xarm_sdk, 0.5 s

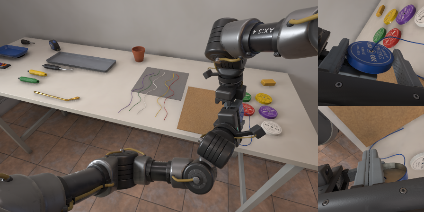R 587 -94 96, -10 -23 -97, 93 -37 -1, 0. L 587 -127 112, 92 -37 -14, -28 -36 -89, 69. Camera 130 24 515, 70 21 -69, 28 -96 0
right.set_servo_cartesian([586.8, -93.6, 95.8, -179.5, 14.3, 68.2])
right.set_gripper_position(0)
left.set_servo_cartesian([587.4, -126.6, 111.8, -99.0, -25.9, -108.2])
left.set_gripper_position(534)

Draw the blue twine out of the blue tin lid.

right.set_servo_cartesian([599.9, -74.8, 112.8, -179.7, 4.8, 68.2])
left.set_servo_cartesian([587.5, -126.8, 111.9, -99.0, -25.8, -108.2])
left.set_gripper_position(464)
